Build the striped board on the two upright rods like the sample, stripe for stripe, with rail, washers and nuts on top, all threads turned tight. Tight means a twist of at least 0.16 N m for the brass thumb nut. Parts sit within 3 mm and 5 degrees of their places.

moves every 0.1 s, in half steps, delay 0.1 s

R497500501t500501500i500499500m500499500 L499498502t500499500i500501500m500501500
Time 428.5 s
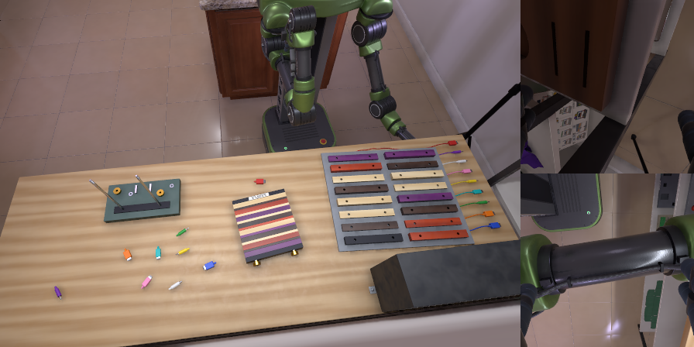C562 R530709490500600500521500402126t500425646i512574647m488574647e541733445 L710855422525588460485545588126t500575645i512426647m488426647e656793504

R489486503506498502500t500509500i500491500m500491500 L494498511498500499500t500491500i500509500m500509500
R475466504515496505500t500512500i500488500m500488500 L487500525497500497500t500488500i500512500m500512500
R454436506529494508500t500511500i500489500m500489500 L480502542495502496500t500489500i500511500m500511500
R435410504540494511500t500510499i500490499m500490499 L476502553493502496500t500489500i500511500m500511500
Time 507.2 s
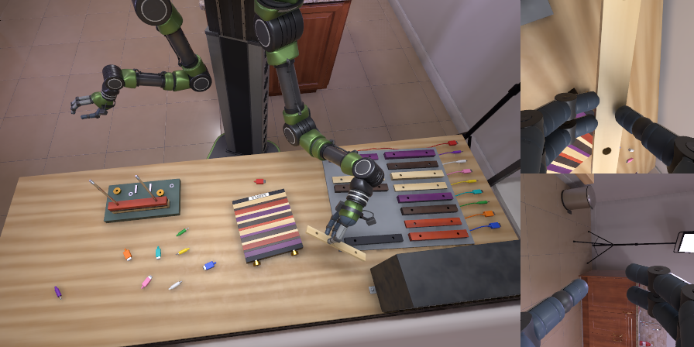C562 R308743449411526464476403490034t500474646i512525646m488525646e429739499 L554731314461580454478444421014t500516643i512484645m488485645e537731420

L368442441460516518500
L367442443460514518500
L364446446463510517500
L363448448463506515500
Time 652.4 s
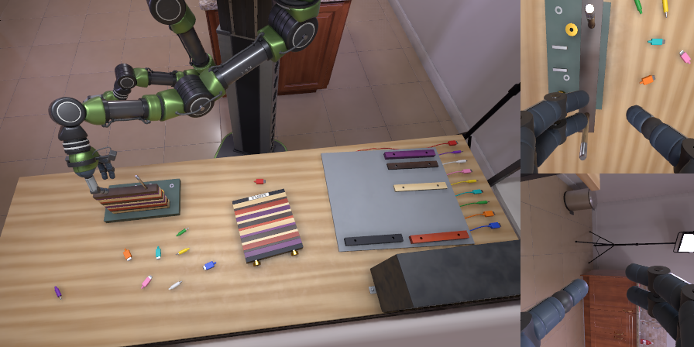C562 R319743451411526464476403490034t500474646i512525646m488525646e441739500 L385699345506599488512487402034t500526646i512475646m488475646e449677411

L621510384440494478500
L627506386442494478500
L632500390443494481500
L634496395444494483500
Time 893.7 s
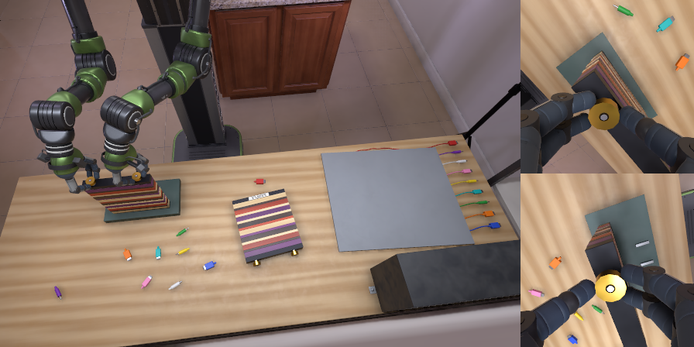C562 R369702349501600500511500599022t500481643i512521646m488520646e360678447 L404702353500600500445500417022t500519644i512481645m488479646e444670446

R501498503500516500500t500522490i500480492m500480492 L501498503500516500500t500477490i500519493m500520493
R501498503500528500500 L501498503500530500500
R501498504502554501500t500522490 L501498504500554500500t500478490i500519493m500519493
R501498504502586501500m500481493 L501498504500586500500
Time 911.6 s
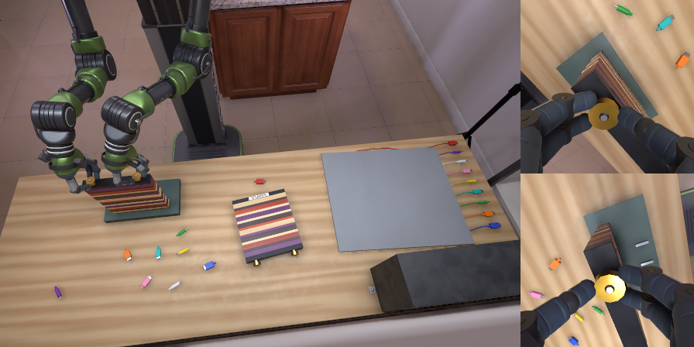C562 R369703349500600500513500599019t500482643i512518646m488518645e360678447 L404702353500600500443500418019t500518643i512483645m488481646e444670446

R499498504500570500500 L501498504500570500500t500481492i500515495m500516495
R499498504500602500500 L501498504500602500500m500517494
R499498504499622502500 L501498504500622500500t500480491
R499498502499630502500 L501498503499630502500t500478490i500516494m500519493
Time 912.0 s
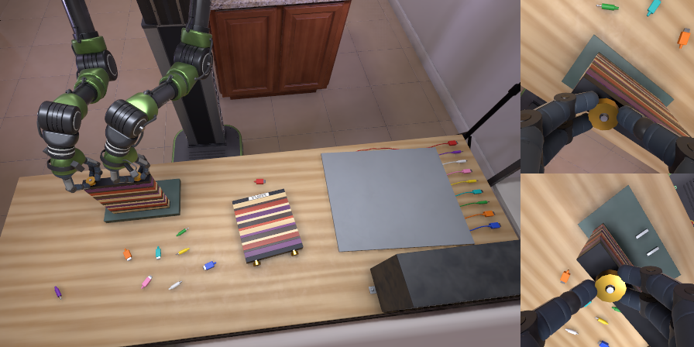C562 R369703349501600501548499588017t500483643i512518646m488517645e362676445 L403703353501600500417501444017t500517643i512484645m488481646e445668443

R499498502499632502500t500518493i500482494m500484494 L502500501501632503500
R499498502499626502500t500517493i500483494m500485494 L503498503501626503500
R501498503501588503500t500515494i500485495m500487495 L503498503501590503500
R501498504501546503500t500514495i500487495m500488496
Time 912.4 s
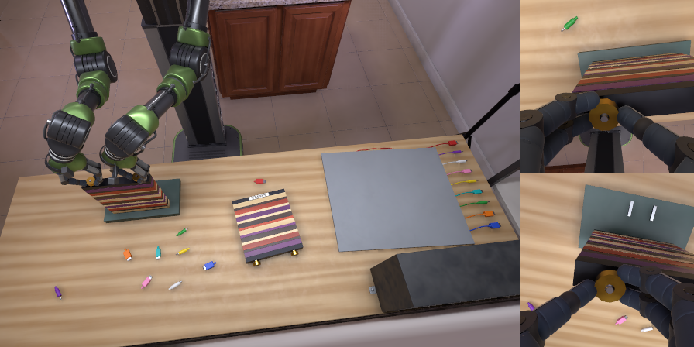C562 R368703349501600500596499530018t500483643i512518646m488517645e366671436 L403703353500600500401500517017t500517643i512484645m488482646e445660433

Rt500515494i500485495m500487496
hold
R501498503t500517493m500486495 L503498503
Rt500518492i500483494m500485494
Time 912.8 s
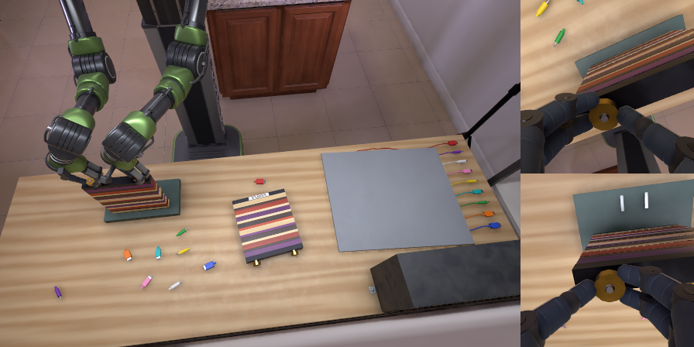C562 R368703349500600500600500510018t500482643i512518646m488517646e367668433 L403703354499600500407499537017t500517643i512484645m488482646e444657430

R501498503500498500500t500509496i500491497m500492497 Lt500488495i500508497m500509497
R501498503500496500500t500499500i500499500m500500501 L503498503500496500500t500501500i500501500m500501500
R501498503500488500500t500498500i500501500m500502500 L503498503500488500500t500501500i500499500m500499500
R501498503498478499500i500501500 L503498503500476500500t500501500i500499500m500499500
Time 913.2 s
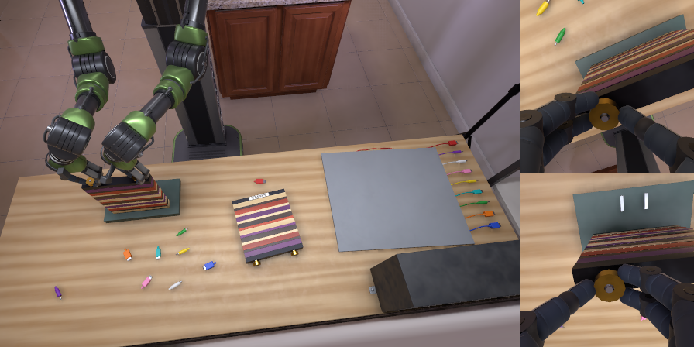C562 R369703349500600501599500511020t500481643i512518646m488518646e367668433 L403702354500600500407500536020t500519643i512484646m488481646e444657430

R501498503498450499500 L501500503500450500500
R501498503498416499500 L501500503501416498500
R501498503500386500500 L501500503499386497500
R501498503497370501500t500501500 L501498503498370499500
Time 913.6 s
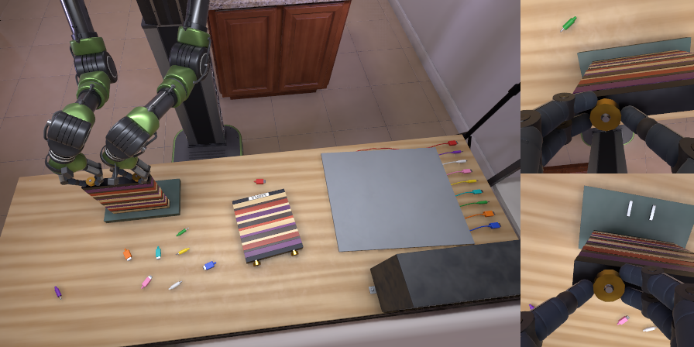C562 R369703349501600501590499544023t500480643i512520646m488519646e366671437 L403703353501600501400501502022t500520644i512482646m488480646e445661434

R501498503497364501500 L501498503497366501500t500498499
R501498503497364501500 L501496503497364501500
R500498500497390501500 L500496500497388501500t500497499
R500498500496432499500t500502499 L500498500497432501500
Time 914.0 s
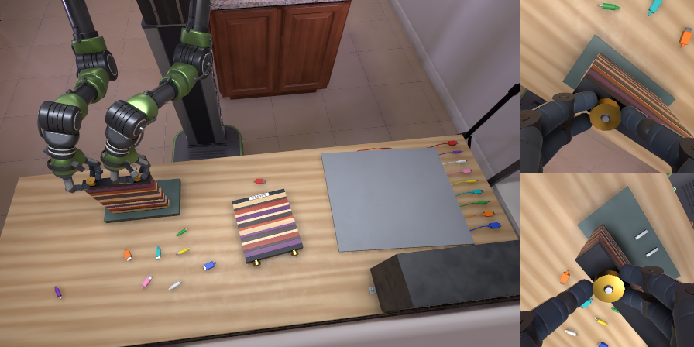C562 R369703349500600501531499595023t500480643i512520646m488519646e362677445 L404703353501600501429501430022t500520643i512482646m488480646e445669443

R500498500
L501498503500492500500
Li500501499
R501498503t500501500m500499500
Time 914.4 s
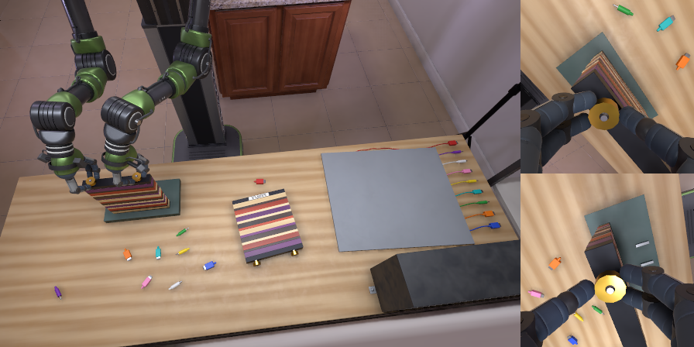C562 R369703349501600500511500599022t500481643i512520646m488520646e360678447 L404703353500600500444500417022t500519643i512482646m488479646e444670446

Rt500499502i500497499m500498500 Lt500500501i500501500m500502500
R501498503500504500500t500507499i500490497m500491498 L501498503500504500500t500491498i500509498m500510497
R501498503500510500500t500516494i500483494m500485495 L501498503500510500500t500481492i500517494m500518493
R501498503499522502500t500519491i500482493m500483493 L499500502500522500500t500478490i500519493m500519493
R499498502500538500500t500521491i500481493m500482493 L499500502500538500500t500478490i500519493m500519493
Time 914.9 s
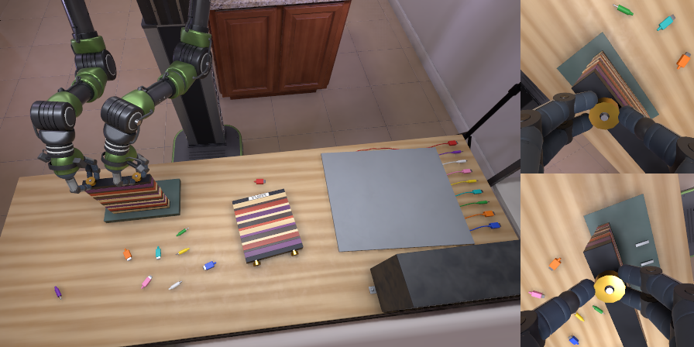C562 R369703349501600500513500599019t500482644i512518646m488517646e360678447 L404703353500600500442500418019t500518643i512483645m488481646e444670445

R499498502502570501500m500482493 L501498504500570500500
R499498502502602501500t500521491i500481493 L501498504499600502500
R501498503499622502500m500481493 L501498504499622502500
R501498503499630502500t500521490i500480492m500480492 L501498503499630502500
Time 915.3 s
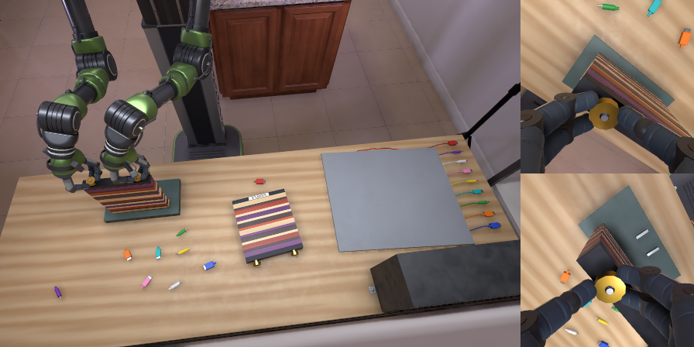C562 R369703349501600501555499583017t500483643i512517646m488517646e363675443 L403703353501600500413501451017t500517643i512484646m488482646e446667440

R501498503499632502500 L501498503499634502500
R501498503499626502500m500481492 L503498505501626503500
R501498503499590502500 L503498505501590503500
hold
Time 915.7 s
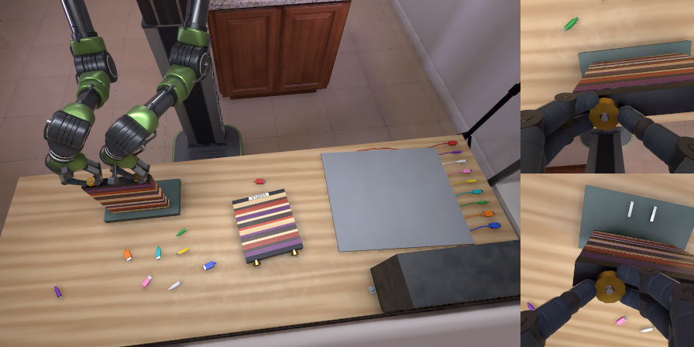C562 R368703349501600500595499530017t500483643i512517646m488517646e366671436 L403703353501600499402501517017t500517643i512484646m488482646e445660433

hold
hold
hold
hold
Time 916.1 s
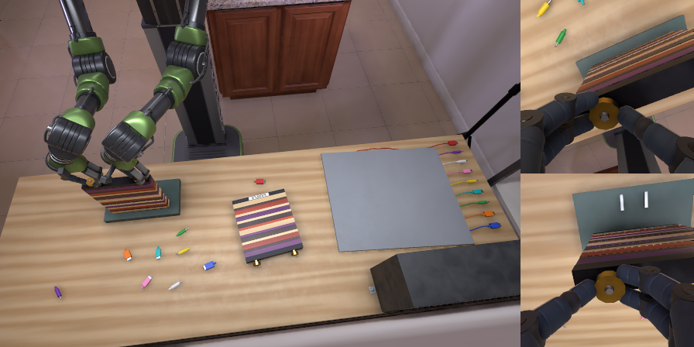C562 R368703349500600500600500510017t500483643i512517646m488517646e367669433 L403703354500600500407500537017t500517643i512484646m488482646e444657430

hold
R502498501500498500500t500511496i500490497m500490497 L502498501500498500500t500489496i500510497m500509497
R501498503500494500500t500501500i500499500m500499500 L503498503500494500500t500501500i500501500m500501500
R501498503500482500500t500499500i500501500m500501500 L503498503500482500500t500501500i500499500m500499500
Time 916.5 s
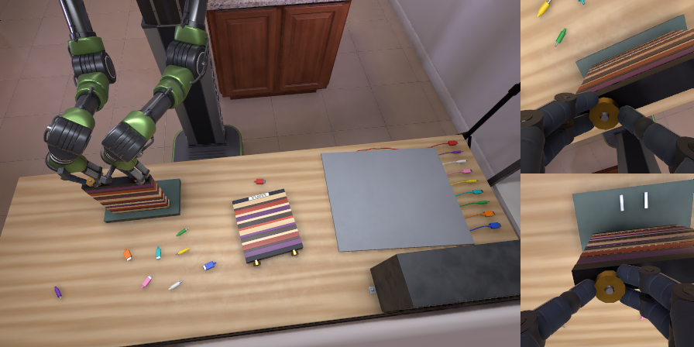C562 R369703349501600500599499511019t500482643i512518646m488517646e367669433 L403703353500600500407500536019t500519644i512483646m488482646e444657430

R501498503499466502500t500499500i500501500m500502500 L501500503500466500500t500501500i500498500m500499500
R502498501500432500500 L501500503500432500500i500499500
R502500501500400500500 L502500501500400500500
R501498503500376500500t500501499 L501498503500376500500
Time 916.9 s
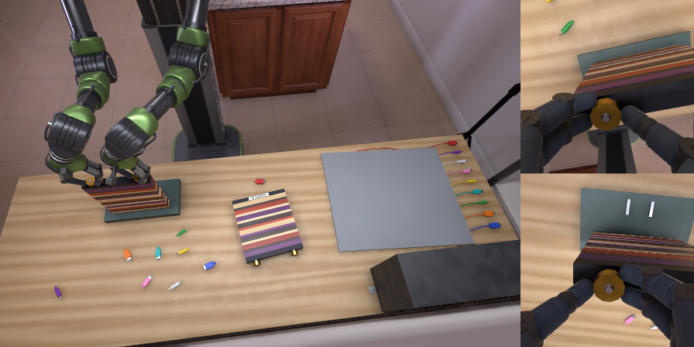C562 R369703349501600501593499537023t500480644i512520647m488519646e366670436 L403703353501600500401501511023t500521644i512482646m488480646e445660433

R501498503497368501500i500499499 L501498503499368502500t500498499
R501496503496364499500 L501496503497364501500
R499498502496372499500 L500498500497372501500
R500498500496410501500 L500498500497410501500t500498499
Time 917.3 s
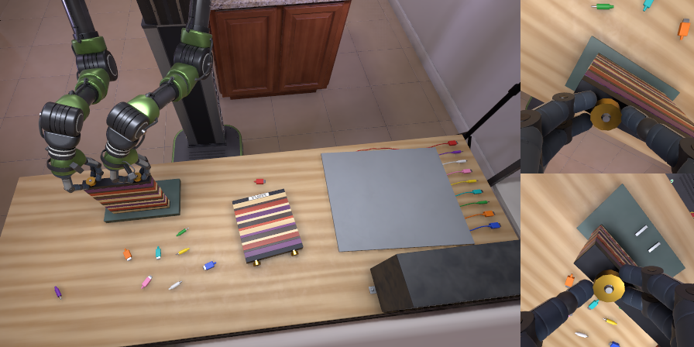C562 R369703349501600501540499592023t500480643i512519646m488519646e362676444 L404703353500600501422501437022t500520644i512482646m488480646e445668442

R500498500497454501500t500502500 L500498500497452501500
R502498501m500499500
R501498503500496500500
Ri500499500m500498499
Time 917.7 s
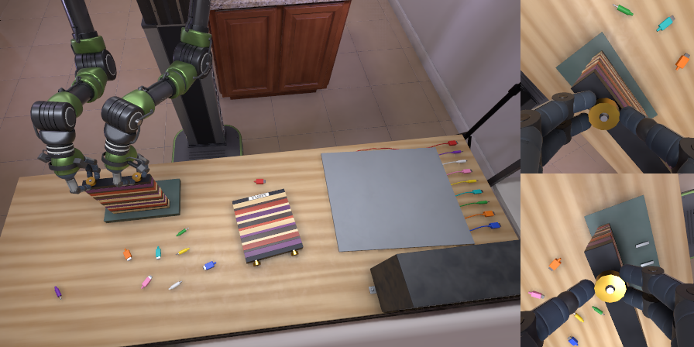C562 R369703349500600500511500599022t500481643i512520646m488520646e360678447 L404703353500600500445500417022t500519643i512481646m488479646e444670446

Li500501499m500502499
Rt500501499
R501498503500502500500t500505499i500494498m500494498 L499498504500502500500t500496500i500507498m500507498
R501498503500506500500t500513496i500488496m500488496 L499498504500506500500t500487496i500514496m500514496
R499498502500516500500t500515495i500487496m500486496 L499498502500516500500t500479491i500520493m500520493
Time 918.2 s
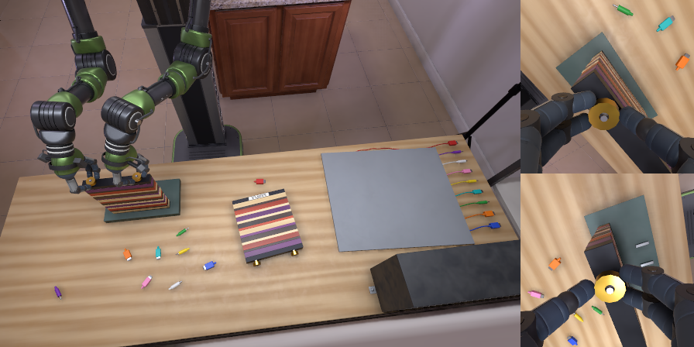C562 R369703349500600500511500599021t500481643i512519646m488519646e360678447 L404703353500600500444500417021t500519643i512482646m488480646e444670446

R499498502500528500500t500515495i500487496m500486496 L499498502500528500500
R499498502500554500500t500515494i500487495 L499498504500554500500t500479490i500519492m500520492
R499498504500588500500 L499498504500588500500m500520493
R499498504500614500500m500486495 L501498504500614500500
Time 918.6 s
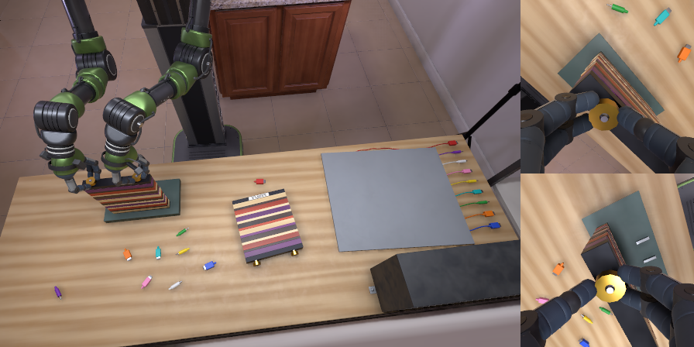C562 R369703349500600500527500596018t500483643i512518646m488518646e361677446 L404703353500600500432500427017t500517643i512484646m488482646e445669445

R499498502500628500500 L501498504500628500500m500519493
R499498502499632502500 L501498503499632502500
R501498503499632502500 L501498503501632503500
R501498503501608503500t500517493i500485495m500484494 L501498504501608503500
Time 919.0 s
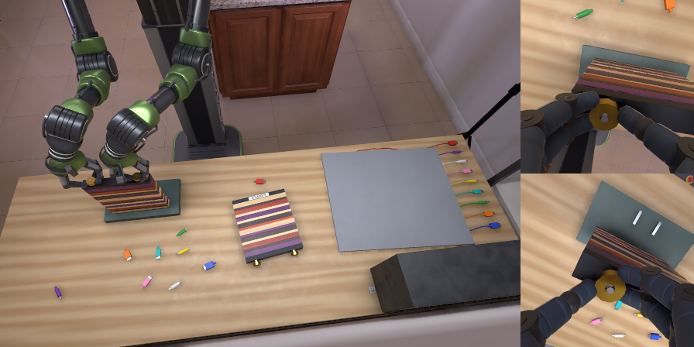C562 R368703349501600500583499555018t500483643i512518646m488518646e365673440 L403703353501600500401501489017t500517643i512485645m488482646e445664437

R501498503501566503500 L503498505501566503500
hold
R501498503500508500500t500520491i500482493m500483493
Rt500521491m500482493 L503498503500502500500
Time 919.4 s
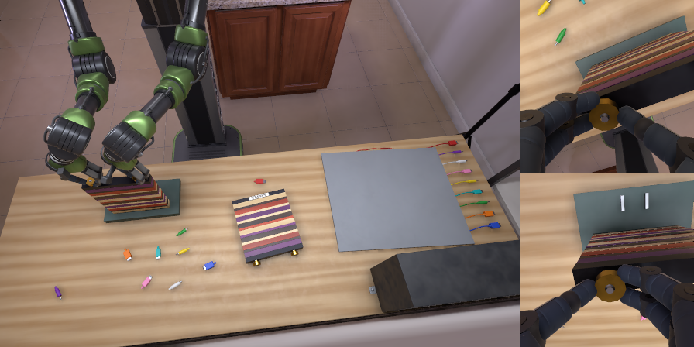C562 R368703349500600500599500510018t500483643i512518646m488517646e367669433 L403703353500600500407500536017t500517643i512485645m488482646e444657430

R501498503t500521490
hold
Rt500516493i500486495m500486495 Lt500484493i500513495m500515495
R501498503499496502500t500505498i500495498m500495498 L503498503500496500500t500494498i500505499m500505499
R501498503500492500500t500499500i500501500m500501500 L503498503500492500500t500501500i500499500m500499500
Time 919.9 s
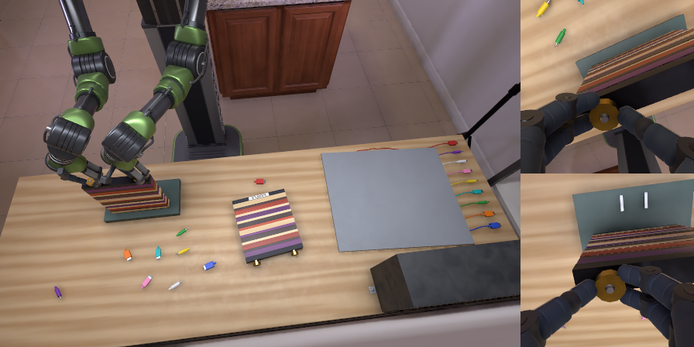C562 R368703349501600500600499510018t500483643i512518646m488517646e367668433 L403703353500600500407500537017t500518643i512485646m488482646e444657430

R501498503500482500500t500498500i500502500m500502500 L503498503500482500500t500501500i500498500m500498500
R501498503500468500500i500501500m500501500 L501498503500468500500
R501500503500434500500 L501500503500434500500
R504500501498400499500 L501498503500400500500
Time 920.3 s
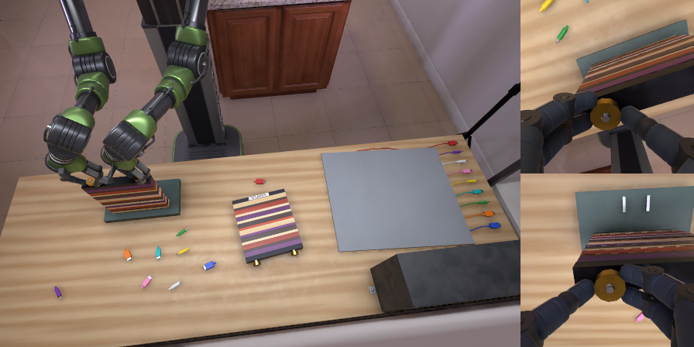C562 R368703349501600501597499523023t500480643i512520646m488520646e366670436 L403703353500600500403500524022t500520643i512482646m488480646e445660432

R501498503498376499500t500501500 L501498503500376500500
R501496503497366501500 L501498503498366499500
R501496503497364501500 L501498503497364501500t500498499i500501500
R502498501497372501500 L502498501497372501500
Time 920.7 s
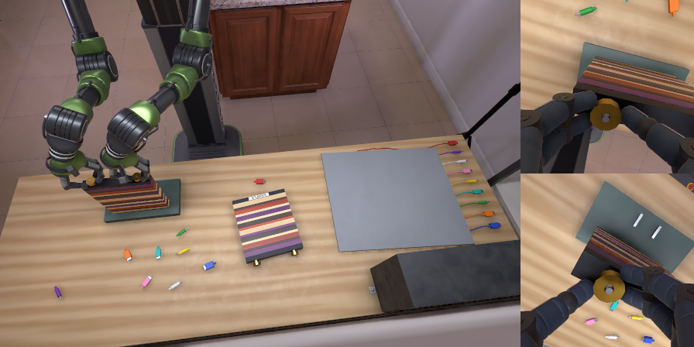C562 R369703349501600501566499575023t500480644i512520646m488520646e364675442 L404703353501600501407501464022t500520643i512482646m488480646e446666440

R502498501496410499500 L500498500497410501500
R500498500496452499500 L500498500497452501500
R499498502498484499500t500502500 L499498502t500498500m500501500
R501498503t500502499
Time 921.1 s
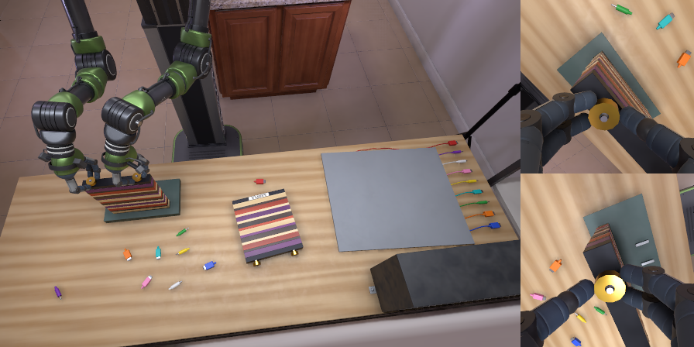C562 R369703349500600500513500599023t500480644i512520646m488520646e360678447 L404703353500600500443500418022t500519643i512482646m488479646e444670445

Li500502499
Lm500502499
Ri500499500m500499500
Rt500500501i500498500m500498500 Lt500501501m500503499
R501498503500504500500t500509497i500490497m500490497 Lt500492498i500509497m500510497
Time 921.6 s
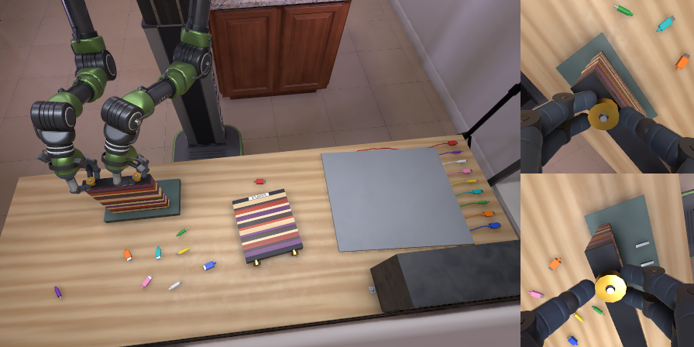C562 R369703349500600500511500599022t500481643i512521646m488520646e360678447 L404703353500600500444500417021t500519643i512482646m488479646e444670446

R501498503500510500500t500519492i500483493m500483493 Lt500482493i500516494m500517494
R499498502500522500500t500522489i500481492m500481492 Lt500478490i500519493m500520493
R499498502500538500500t500522490i500481493
R499498502500570500500m500482493 Lt500479490i500519493m500520493
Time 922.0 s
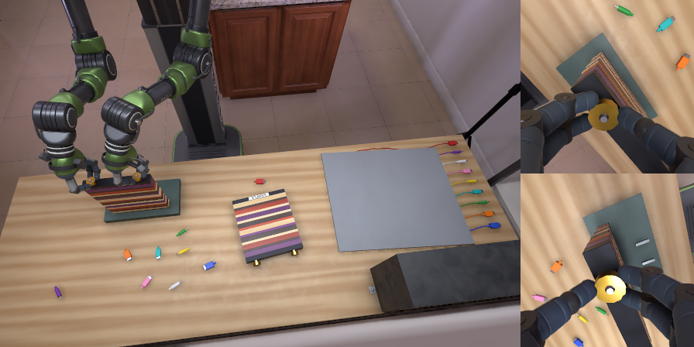C562 R369703349500600500519500598018t500483643i512518645m488517645e360678447 L404703353500600500444500417018t500517643i512484645m488481646e444670446

R499498504500602500500
R501498504500622500500
R501498503499624502500
R501498503499590502500
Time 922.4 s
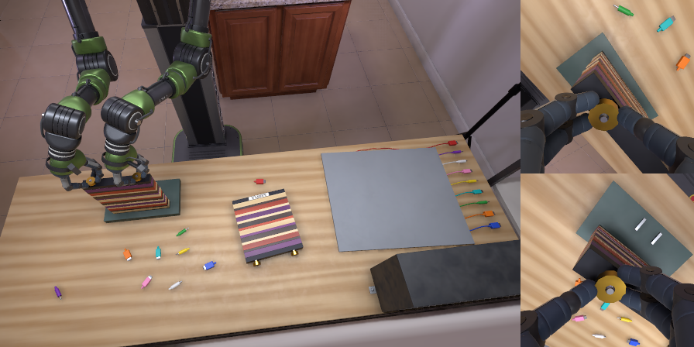C562 R369703349501600500570499571017t500483643i512518645m488517645e363675443 L404703353500600500444500417018t500517643i512484646m488481646e444670446

hold
hold
hold
hold
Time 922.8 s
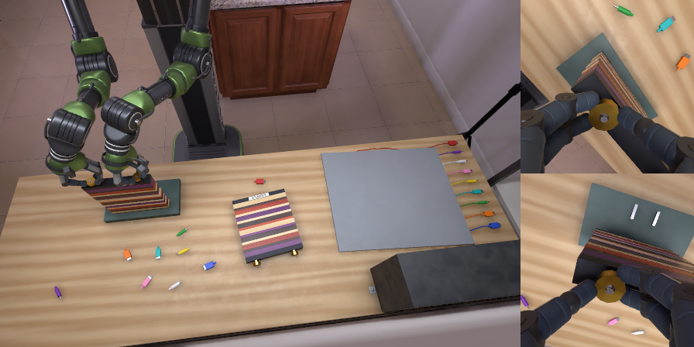C562 R368703349501600500588500548017t500483643i512517645m488517645e365673439 L404703353500600500444500417018t500517643i512484646m488481646e444670446

R501498503500498500500t500516493i500487495m500486495 Lt500484493i500514495m500515495
R501498503500494500500t500506498i500495499m500495499 Lt500494498i500505499m500505499
R501498503500482500500t500499500i500501500m500501500 Lt500501500i500499500m500499500
R502498501500466500500 Lt500502500i500499500m500498500
R502498501500432500500
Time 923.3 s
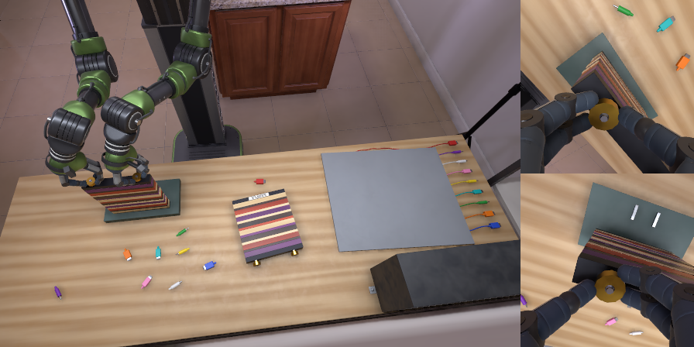C562 R368703349501600500586500551019t500482643i512518646m488518646e365673439 L404703353500600500444500417020t500518643i512483646m488480647e444670446

R501498503500398500500
R501498503498374499500
R501498503498372499500 Lm500501500
R499498502496410501500 Li500501499
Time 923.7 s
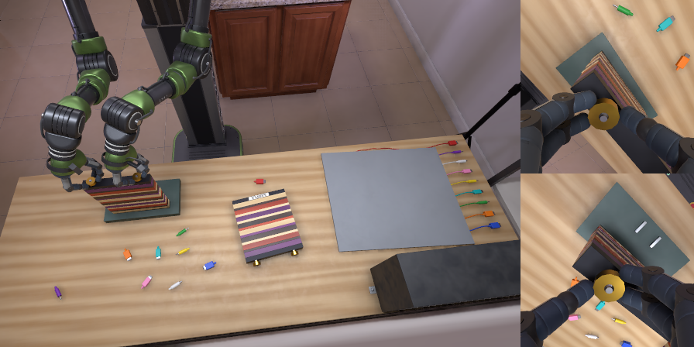C562 R369703349501600501549499587022t500480643i512519646m488519646e362676444 L404703353500600500444500417023t500520643i512482646m488478646e444670446

R499498502496452501500t500502499i500498499
Rt500503499
R501498503500496500500
Ri500498500 Lt500499500
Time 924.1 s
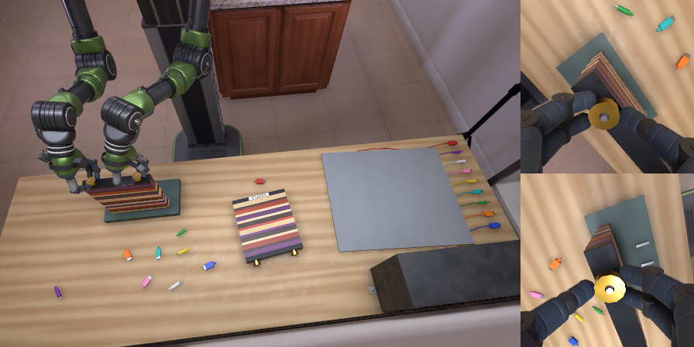C562 R369703349500600500511500599022t500481643i512519645m488519646e360678447 L404703353500600500444500417023t500520643i512481646m488479646e444670446

hold
Rt500504500i500495499m500495499 Lt500500502i500499500m500499500
R504498501t500513496i500487496m500487496 Lt500504502m500501500
Rt500521491i500481493m500481493 Lt500494499i500507499m500508498
R504498501t500521490 Lt500484493i500515495m500516495
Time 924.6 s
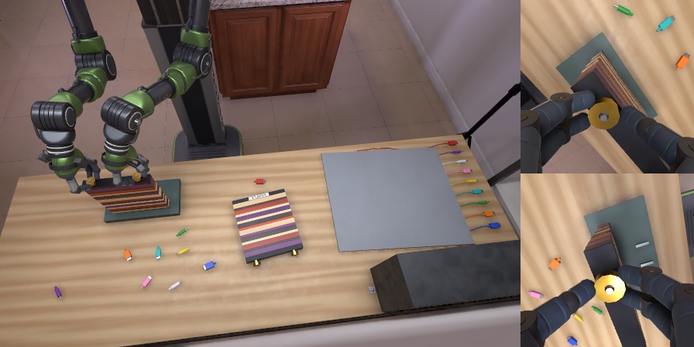C562 R369703349500600500511500599019t500482643i512518646m488518645e360678447 L403703353500600500444500417025t500521645i512480646m488479647e444670446

R504498501500510500500t500522490i500481493m500481493 Lt500476488i500520492m500521492
R503498503500526500500 L501498503t500479489i500519492
R503498503500540500500 Lt500484493i500516494m500516494
R501498503500548500500i500481492 L501496503500500500500t500487495i500515495m500514495
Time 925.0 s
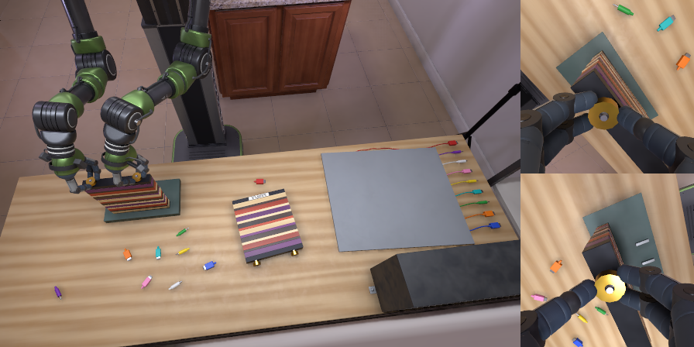C562 R369703349500600500519500598017t500483643i512517646m488517645e360678447 L403703353500600500444500417018t500517643i512483646m488482646e444670446

R501498503500550500500
R503498503500552500500 Lt500486495
R503498503498544499500 L501498504
R506498502498528499500 Lt500484494m500515495
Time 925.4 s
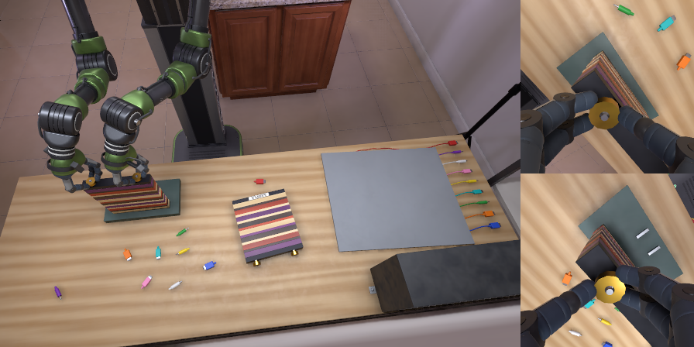C562 R369703349500600501546499589017t500482643i512516645m488517646e362677445 L403703353500600500444500417018t500518644i512483646m488482646e444670446

Ri500484493 L501498504t500482492i500517493m500517494
Lt500479491i500519493m500518493
Lt500478490i500520492m500518493
Lt500479490i500519492
Rt500517493i500489496m500485495 Lt500480491
Rt500506498i500496499m500495499
R508498501500500500500t500499500i500501500m500501500
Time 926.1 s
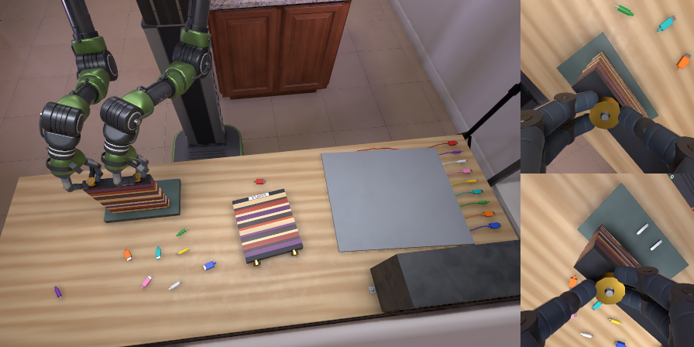C562 R368703349501600500553499585017t500482643i512515645m488518646e362676444 L403703353500600500444500417018t500518644i512483646m488483646e444670446

R508498501500498500500t500498500i500502500m500501500
R506498500500494500500
R502498501499484502500
R499498502497470501500i500498499 Lt500486495i500514495m500512496
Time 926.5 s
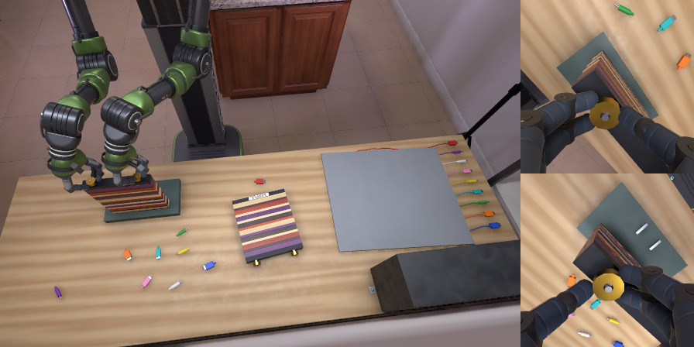C562 R369703349501600501551499586023t500479643i512519646m488519646e363676444 L403703353500600500444500417018t500518644i512484646m488483646e444670446

R499498504498444499500t500502500i500497499 Lt500487496i500512496m500511496
R499498504498426499500i500496499
R499498502500440500500i500495499 Lt500487495
R499498502500466500500t500502499i500495498
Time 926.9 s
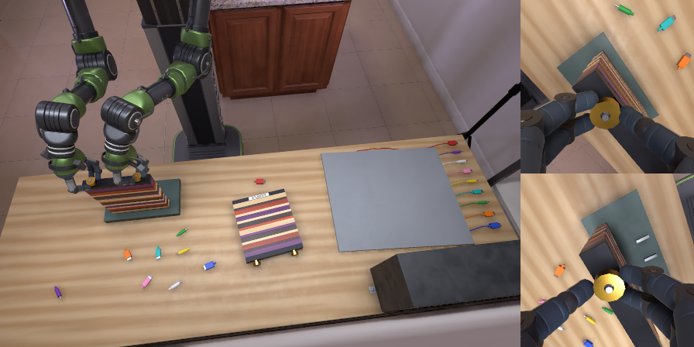C562 R369703349500600500520500598022t500480644i512519646m488519646e361677446 L404703353500600500444500417018t500518644i512483646m488483646e444670446

Ri500495498
hold
Ri500495498 Lt500488496i500512496m500510497
hold
Rt500503500i500496500m500495499 L502498501
R502498501t500510498i500492498m500489497 L504498499i500511496
Rt500515495i500488496m500486495 Lt500489496
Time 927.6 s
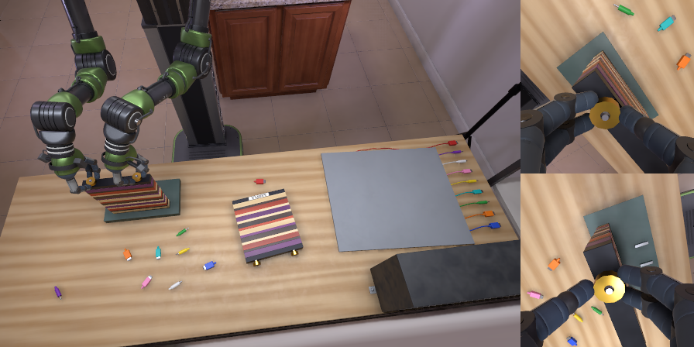C562 R369703349500600500511500599021t500480643i512518645m488519646e360678447 L404703353500600500444500417019t500518644i512483646m488482646e444670446

Ri500488495 L504498499
Rt500516494i500486495m500486495 L504498499500508500500
R501498504i500486495m500485495 L504498501500524500500
Rt500517493i500485495 L504498501500540500500t500486494i500513495m500513495
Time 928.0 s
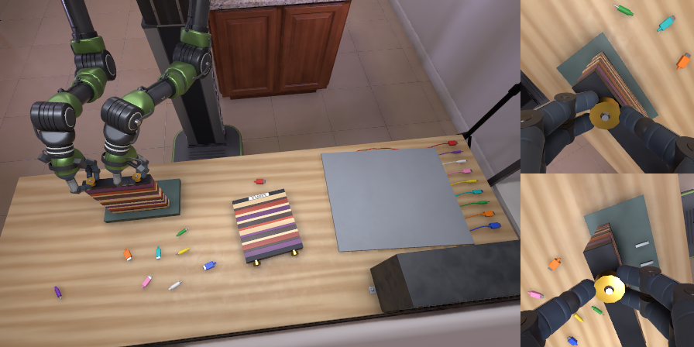C562 R369703349500600500511500599018t500482644i512517645m488517646e360678447 L404703353500600500443500418019t500518644i512483646m488482646e444670445

L504498501500548500500t500484493i500515494m500514494
R501498504 L502498501499550502500t500483493m500515494
R500498506t500520491i500484494m500483493 L504498501499550502500t500483493i500516494
Rt500522490i500482493m500482493 L504498501499542502500t500482493m500515494
